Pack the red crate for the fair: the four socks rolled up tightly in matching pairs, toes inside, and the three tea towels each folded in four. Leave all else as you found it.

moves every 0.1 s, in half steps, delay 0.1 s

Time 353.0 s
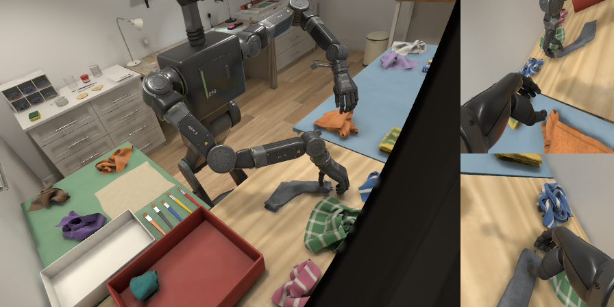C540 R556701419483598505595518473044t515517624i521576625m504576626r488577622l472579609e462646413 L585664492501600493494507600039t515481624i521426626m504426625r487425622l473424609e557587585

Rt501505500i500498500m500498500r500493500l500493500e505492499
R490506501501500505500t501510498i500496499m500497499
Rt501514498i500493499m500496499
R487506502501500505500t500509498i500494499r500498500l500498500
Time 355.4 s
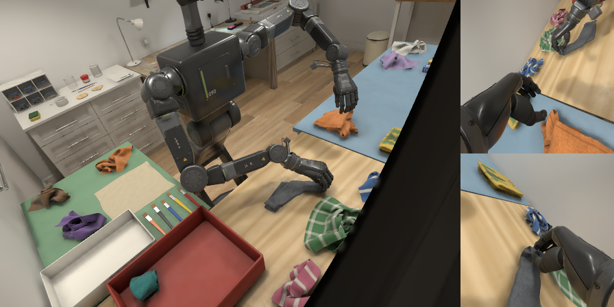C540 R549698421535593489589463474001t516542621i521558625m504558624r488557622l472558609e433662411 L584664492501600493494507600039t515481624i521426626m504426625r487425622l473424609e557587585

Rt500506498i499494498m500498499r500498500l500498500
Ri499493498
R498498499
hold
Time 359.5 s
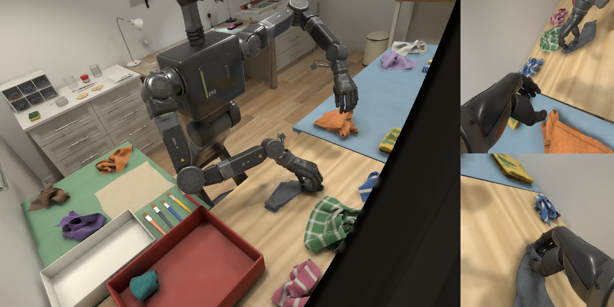C540 R538700424513599496595487473023t515528624i521566625m504566625r488566622l472568609e433659407 L585664492501600493494507600039t515481624i521426626m504426625r487425622l473424609e557587585

R498500499
hold
hold
hold
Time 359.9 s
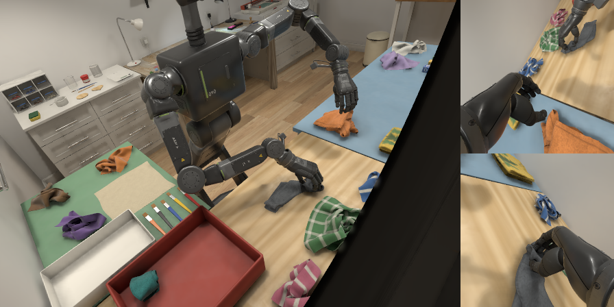C540 R538700424512599496595487473023t515528624i521566625m504566625r488566622l472568609e433659407 L584664492501600493494507600039t515481624i521426626m504426625r487425622l473424609e557587585

R496496500497500486500
R491492499494500475500t500497500i500503500m500503500r500503500l500503500
R488488500492500470500t500496500i500504500m500504500r500504500l500504500
R492484502493500473500t500497500i500503500m500503500l500503500e462516510
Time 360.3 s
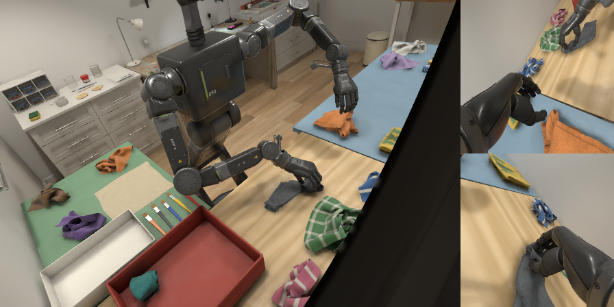C540 R537699424523597493593476474026t515527624i521567625m504567625r488568622l472570609e429661408 L585664492501600493494507600039t515481624i521426626m504426625r487425622l473424609e557587585

R493482503493500477500t500494500i500505500m500505500r500505500l500505500
R497480501496500484500t500497500i500503500m500503500r500503500l500503500
R501482498t500492500i500507500m500507500r500507500l500507500
R508482495501500503500t500498500i500502500m500502500r500502500l500502500
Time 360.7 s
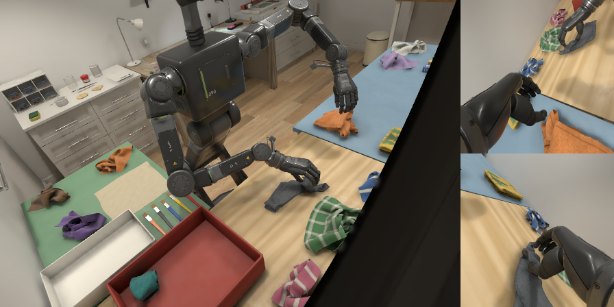C540 R537695424537592489589462475036t515522624i521572625m504572625r488573622l472575609e422664410 L584664492501600493494507600039t515481624i521426626m504426625r487425622l473424609e557587585

R515486495503500514500t500493500i500507500m500507500r500507500l500507500
R517492494505500522500t500493500i500507500m500507500r500507500l500507500
R510494495506500517500
hold
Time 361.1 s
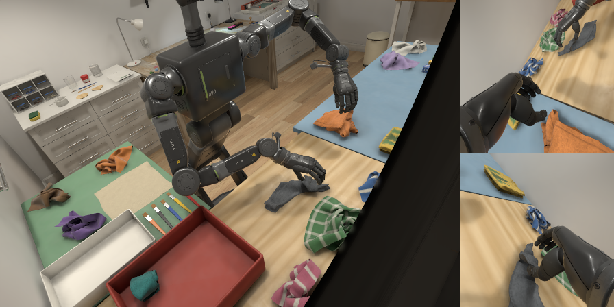C540 R540693424527596492592472474051t515514624i521580625m504580625r488581622l472583609e428661407 L584664492501600493494507600039t515481624i521426626m504426625r487425622l473424609e557587585

R498498499
hold
hold
R498500499499500502500t500497500i500503500m500503500r500503500l500503500
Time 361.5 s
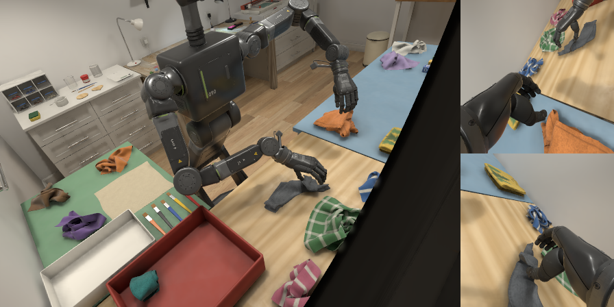C540 R540693424526596492593473474055t515512624i521582625m504582625r488582622l472584609e430660407 L584664492501600493494507600039t515481624i521426626m504426625r487425622l473424609e557587585

R501500498500500504500t500500501i500500501m500499500r500500499l500501500
R501498498501500505500t500495500i500505500m500505500r500505500l501502500
R501498498502500504500t501500500i500499500m500500499r500500499l501502500
R501498498502500504500t500494500i500505500m500506500r500506500l500504499
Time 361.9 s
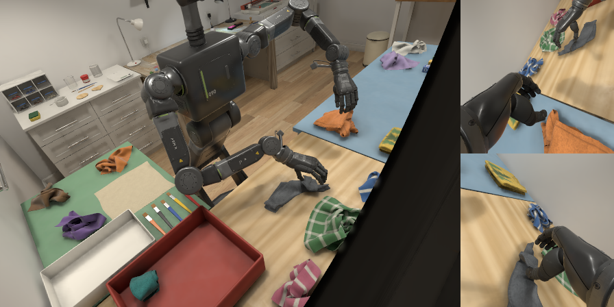C540 R540693423523597493593476474060t515509624i521585626m504584625r488585622l472587609e431659406 L585664492501600493494507600039t515481624i521426626m504426625r487425622l473424609e557587585

R501500498501500505500t500499500i500501500m500501500r499500500l500501500
R501500498501500505500t500494500i500506500m500506500r500506500l500503499
Rt500498500i500501500m500501500r500501500l500501500
R501500498501500503500t500494500i500506500m500506500r500506500l500504499
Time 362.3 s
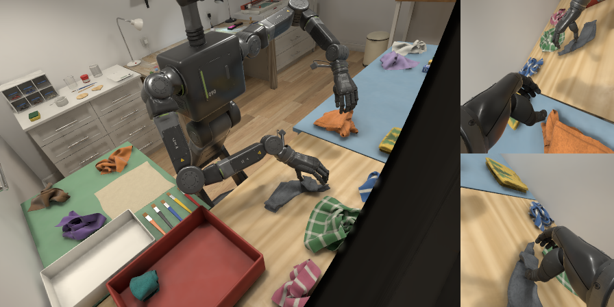C540 R540693423519598494594480473068t515505624i521588626m504588625r487589622l473590609e433658406 L584664492501600493494507600039t515481624i521426626m504426625r487425622l473424609e557587585

R501502498501500505500t500497500i500503500m500501500r500501500l500502499
R501504498t500495500i500506500m500506500r500506500l500505498
R499504497502500504500t500496500m500501500r500502500l500503499
R499504497t500494500i500506500m500507500r500507500l500505498
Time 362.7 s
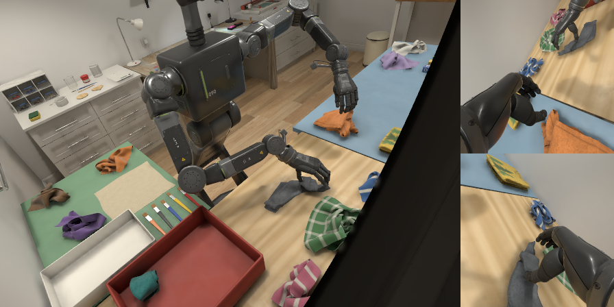C540 R541694423517598495595483473078t515500624i521594626m504593625r487593622l472594607e435658406 L584664492501600493494507600039t515481624i521426626m504426625r487425622l473424609e557587585

R501502498501500503500m500502500r500503500l500502499
R503504499501500503500t500495500i500505500m500507500r500506500l500505498
R503506499t500496500i500504500m500502500r500503500l500503499
R504508498t500495499i500505499m500507500r500507500l499507497
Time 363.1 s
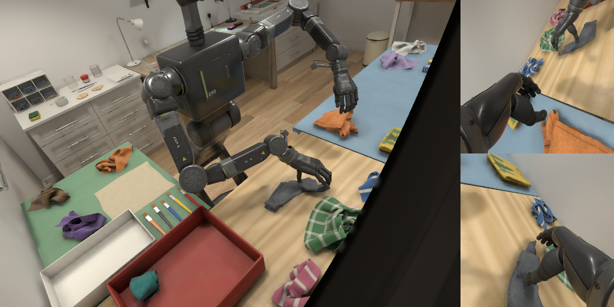C540 R541696423514599496595485473090t515494624i521600626m504598625r487599622l473597606e436658406 L584664492501600493494507600039t515481624i521426626m504426625r487425622l473424609e557587585

R504508498t500496499i500504499m500507500r500506500l499506497
R507508497501500503500m500506500
R509510496502500508500
R513510494504500512500
